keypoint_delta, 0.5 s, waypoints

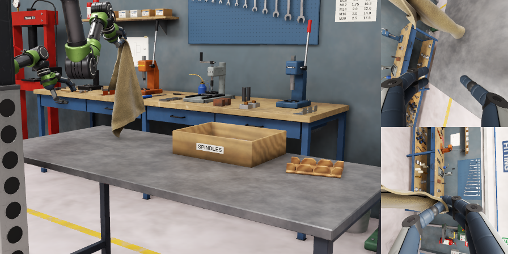R -322 -19 2301, 28 22 94, 5 -98 21, 0, tips 0 -7 145, 12 4 147, -12 5 148. L -585 248 2301, 66 63 40, -30 71 -64, 60, tips 0 39 146, 12 -38 147, -12 -38 146. Base. Camera 458, 0 17 99, 100 0 0

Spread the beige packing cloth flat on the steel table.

R527503508456510505455502508t500525487i500481490m500478489 L519489488543470479507476506t500501500i500500500m500500500 B500500500
